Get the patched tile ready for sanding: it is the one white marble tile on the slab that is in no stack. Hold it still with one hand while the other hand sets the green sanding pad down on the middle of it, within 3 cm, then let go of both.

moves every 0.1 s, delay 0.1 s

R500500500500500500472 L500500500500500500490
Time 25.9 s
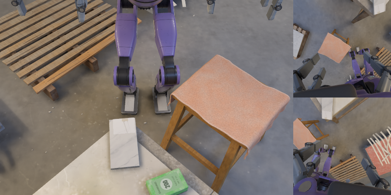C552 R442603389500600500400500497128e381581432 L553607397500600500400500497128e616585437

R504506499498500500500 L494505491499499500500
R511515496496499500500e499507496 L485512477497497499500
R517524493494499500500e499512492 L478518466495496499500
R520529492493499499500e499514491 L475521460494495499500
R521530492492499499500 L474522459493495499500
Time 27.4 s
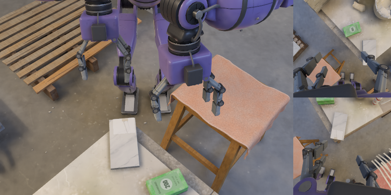C552 R470645378503592461400500492100e385592419 L518639341510596474404502472118e584590403

R515527490493499499500 L479526461493495499500e470510484
R512524491494499499500 L482526465493496499500
R509521491494499499500 L485524469493496499500
R507519491494499500500 L490523475494497500500
R505517491495499500500 L494520480495498500500
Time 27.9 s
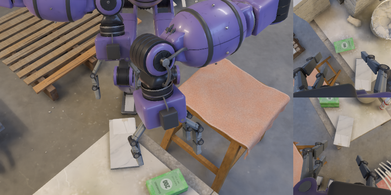C552 R477658373505587451400500491100e390598412 L509651324514593466407502464118e568597395

R503511494 L498514488497498500500
R501504498499500499500 L499506495
R500500500 L500501499499500500500
hold
hold
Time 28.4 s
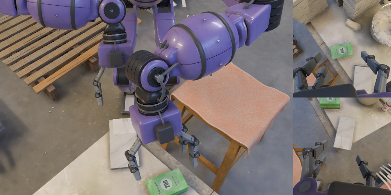C552 R478662370506585447401500490100e391601410 L507657318516591462407500462118e564601393

R500502499 L501501500
R500509494 L502508497
R501518489500499501500 L504516493
R501522486e505508494 L504519492
R501520487 L504517493e498505498
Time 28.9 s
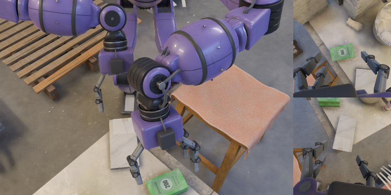C552 R479668367505585448401500489100e392603409 L508662316515591462407500462118e564603392

R501516489 L503514494
R501514491 L502511495
R500512493 L502511496
R500508495 L502507497
R500504498 L501503499
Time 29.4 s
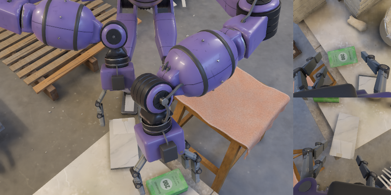C552 R479676362505585448401500489100e394607406 L509669313515591462407500462118e563607392

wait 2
R500500500500500500469 L500500500500500500460
L500500500500500500460
L500500500500500500460
L500500500500500500460
L500500500500500500468
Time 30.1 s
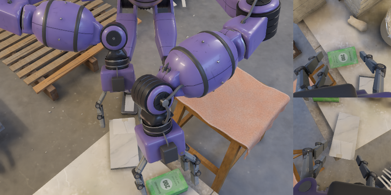C552 R479677361505585447401500489099e394607406 L510670313515591462407500462105e564607391

hold
hold
hold
R500500500500500500493
R500500500500500500504
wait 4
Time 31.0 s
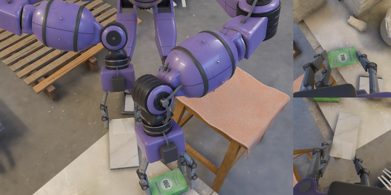C552 R479677361506585447401500489075e394607406 L510669313515591462407500462091e564607391

hold
hold
L498490501500504500500
L496481503500509500500
L494479505500514500500
L491483507501517500500
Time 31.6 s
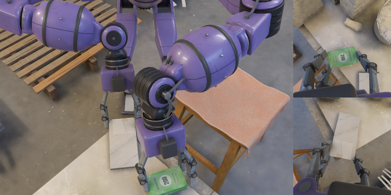C552 R479677361506585447401500489075e394607406 L508664314512591461404500471091e565605392

L489486507500518500500
L488488509500518500500e509493504
L487491511500518500500e509494504
L486492512500518500500e508497503
L486494512501518500500e506499502
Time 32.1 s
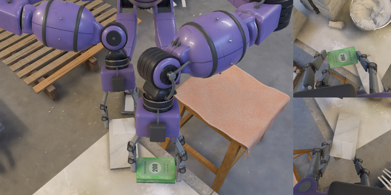C552 R479677361506585447401500489075e394607406 L502658319498591459400500506091e570602394

L486495512501518501500e506499502
L486497513501518501500
L486498513500518500500
L485499513500518500500
L486501514500518500500
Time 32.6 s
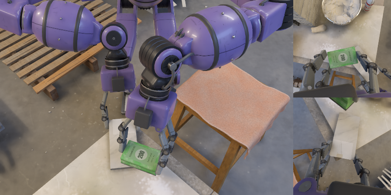C552 R479677361506585447401500489075e394607406 L494655326484591463408500540091e574602395

L486501514500518501500
L487502514501518501500
L487504515501518500500
L487505515500518500500
L488506514500518500500e502505500
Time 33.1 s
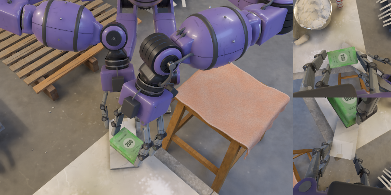C552 R479677361506585447401500489075e394607406 L487657334472591471427500569091e576605396

L490508514500518500500e502504500
L492510514501516500500
L495510513501513500500
L497505507500507500500
hold
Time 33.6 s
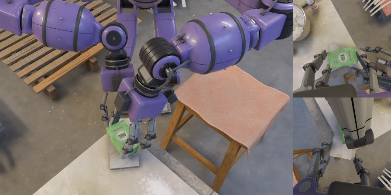C552 R479677361506585447401500489075e394608406 L482661341465592480449500586091e577609395

L500500500
hold
L500501501
L500505504500500501500
L500509507500501501500
L501511507
L501510504
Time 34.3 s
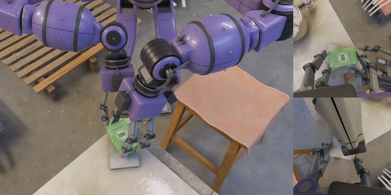C552 R479677361506585447401500489075e394608406 L482664343464591480451499587091e578610396

L500508502
L500506500
L500503500
hold
hold
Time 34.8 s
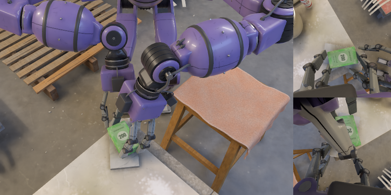C552 R479677361506585447401500489075e394608406 L482667344464591480451500587091e579612396

L500502500500500500516
hold
hold
hold
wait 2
R500500500500500500519
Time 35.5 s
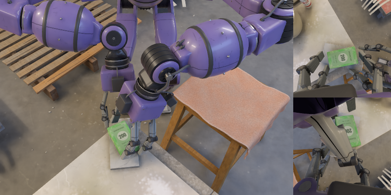C552 R479677361506585447401500489075e394608406 L482668344464591480451500587107e579612396

hold
hold
hold
hold
hold
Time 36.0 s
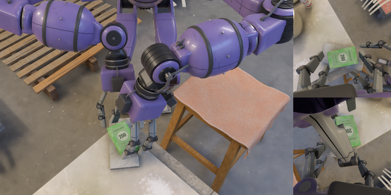C552 R479677361506585447401500489095e394608406 L482667344464591480451500587107e579612396

R499495503 L502495501
R499485509 L506486503
R499475516500500500534 L510476504
R498468520 L513467503e509482507
R497466522 L515462499501500500521e509480508
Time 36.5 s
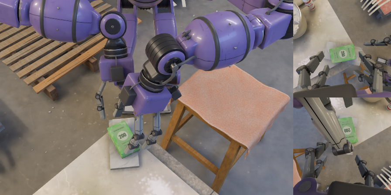C552 R479670365506585447401500489095e392605408 L484662345464591480451500587107e581610397

R498465521 L516460496e506484506
R499468520 L516464493500500500500e504485505
R498471518 L514468491
R498479513 L509476492
R499491505 L504489496
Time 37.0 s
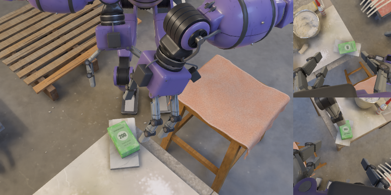C552 R477651377506585447401500489128e390596413 L493640342463591480451499587125e585600400

R500499500
hold
L500500500
hold
hold
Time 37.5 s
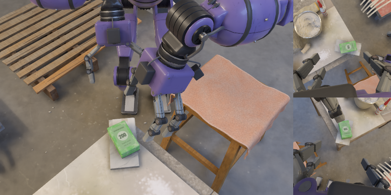C552 R477650378506585447401500489128e389595414 L494639342464591480451499587128e584600401

R500500500
hold
hold
hold
hold
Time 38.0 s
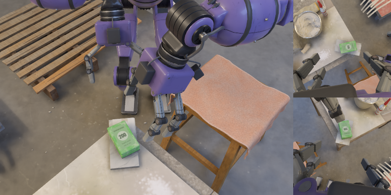C552 R477650378506585447401500489128e389595414 L494639341464591480451499587128e584599401

hold
